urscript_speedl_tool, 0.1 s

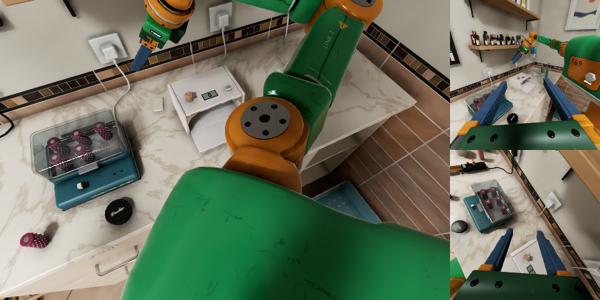R -171 302 392, -57 77 27, 18 -20 96, 52. L -307 248 -45, 48 7 88, 88 -13 -47, 80. Camera 1400, 0 88 48, 100 0 0

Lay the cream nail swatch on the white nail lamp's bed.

speedl(in_tool([-0.021, 0.052, 0.195, -0.23, -0.25, 0.64]), a=5) # right
rq_move(89) # right
speedl(in_tool([0.000, 0.000, 0.000, 0.00, 0.00, 0.00]), a=5) # left
rq_move(0) # left
